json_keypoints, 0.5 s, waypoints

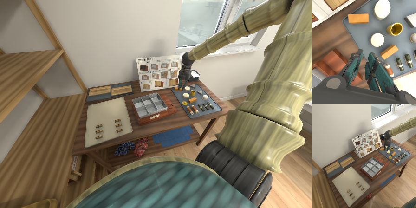R 591 -601 133, 0 1 -100, -89 -46 0, 18. Head -33 46. Camera 118 -44 651, 59 -38 -72, -54 -84 0
{"arm": {"points": [590.7, -601.8, 252.8, 607.5, -591.8, 132.9, 573.8, -609.3, 132.8]}, "head": [-0.570, 0.798]}

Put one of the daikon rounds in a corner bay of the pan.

{"arm": {"points": [586.4, -674.1, 232.0, 604.5, -667.8, 112.1, 567.9, -678.3, 112.0]}, "head": [-0.568, 0.798]}
